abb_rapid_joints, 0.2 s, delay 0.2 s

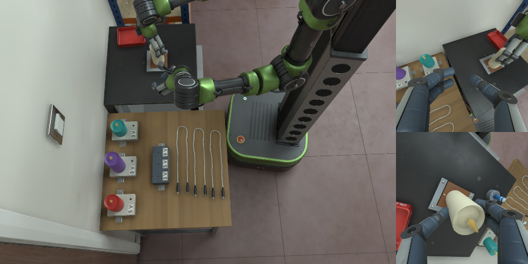R joints -29 31 56 -22 -82 -103, 575 54 968, -22 21 -95, -66 68 31, 44, tips 0 -31 145, 12 31 146, -12 30 146. L joints 26 -6 112 58 -104 45, 506 252 1074, 63 -23 -74, -34 -94 0, 28, tips 0 23 145, 12 -22 146, -12 -22 146. Torso joints 817. Base. Camera 275 819 2139, 6 -35 -94, -99 -14 -2
T_ROB_R: MoveAbsJ [-29.1,31.1,56.1,-21.7,-82.1,-103.2], vmax, fine, tool0;
T_ROB_R: g_MoveTo 43.9;
T_ROB_R: Set_thumb [0.0,-30.7,144.7];
T_ROB_R: Set_index [11.5,30.6,146.3];
T_ROB_R: Set_middle [-11.5,30.0,146.3];
T_ROB_L: MoveAbsJ [25.8,-5.8,111.8,57.7,-104.3,44.9], vmax, fine, tool0;
T_ROB_L: g_MoveTo 27.9;
T_ROB_L: Set_thumb [0.0,23.0,145.3];
T_ROB_L: Set_index [11.5,-21.9,146.4];
T_ROB_L: Set_middle [-11.5,-21.9,146.4];
Set_torso [816.8];
Set_base [0.0,0.0,0.0];

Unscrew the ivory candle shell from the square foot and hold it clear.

T_ROB_R: MoveAbsJ [-29.2,31.3,55.9,-9.2,-67.4,-154.4], vmax, fine, tool0;
T_ROB_R: g_MoveTo 28.9;
T_ROB_R: Set_thumb [0.0,-9.5,138.4];
T_ROB_R: Set_index [11.5,13.0,141.5];
T_ROB_R: Set_middle [-11.5,12.3,141.5];
T_ROB_L: g_MoveTo 28.0;
T_ROB_L: Set_thumb [0.0,22.7,145.0];
T_ROB_L: Set_index [11.5,-21.6,146.5];
T_ROB_L: Set_middle [-11.5,-21.6,146.5];
